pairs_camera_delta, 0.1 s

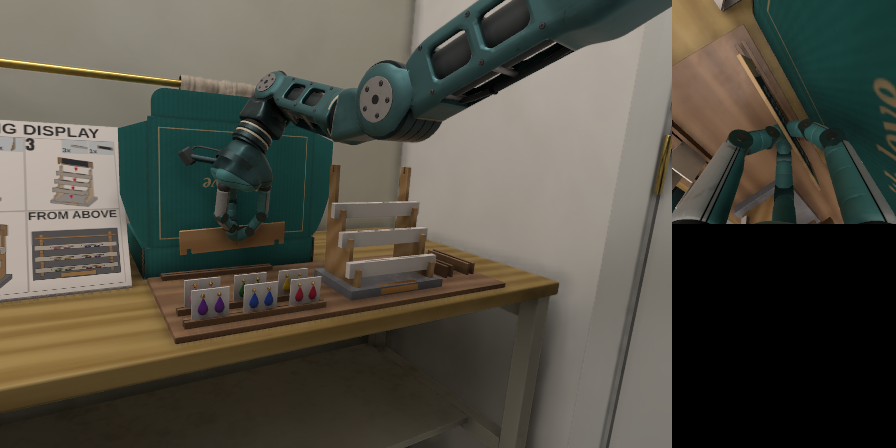R -174 14 755, -19 90 39, 50 -26 83, 0, tips 0 -4 151, 10 6 152, -6 4 152. Base. Camera 254, 6 -98 -19

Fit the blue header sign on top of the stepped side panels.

position x=+1 y=-15 z=-3 grip=+26 thumb thumb_x=+0 thumb_y=+22 thumb_z=-15 index index_x=-29 index_y=-17 index_z=-23 middle middle_x=+27 middle_y=-16 middle_z=-23
